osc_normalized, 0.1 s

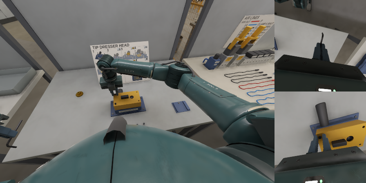R 473 60 963, 0 1 -100, -2 -100 -1, 16. L 276 422 1048, 0 0 -100, -1 100 0, 4. Base. Head -10 50. Camera 105 -13 1398, 63 -11 -77, -17 -99 0

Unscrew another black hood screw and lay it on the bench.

[0.002, -0.005, -0.001, -0.002, 0.004, -0.346, 0.71, 0.000, 0.000, 0.000, 0.000, 0.000, 0.000, 1.00, 0.000, 0.000, 0.000, 0.000, 0.000]
